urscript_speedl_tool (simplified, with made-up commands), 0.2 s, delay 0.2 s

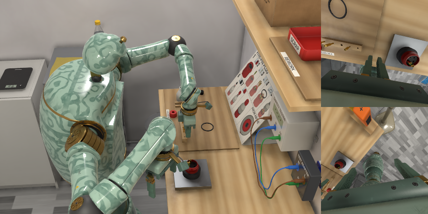R -10 904 758, 0 100 0, -55 0 -84, 110. L 98 1096 1182, -1 100 0, 3 0 -100, 14. Base. Camera 1216, -1 63 78, 100 2 0

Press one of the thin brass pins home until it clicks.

right: speedl(in_tool([0.000, 0.000, 0.000, 0.00, 0.00, 0.00]), a=5)
right: rq_move(0)
left: speedl(in_tool([-0.021, 0.199, -0.004, -0.01, 0.00, -0.57]), a=5)
left: rq_move(223)
set_base([0.000, 0.000, 0.00])
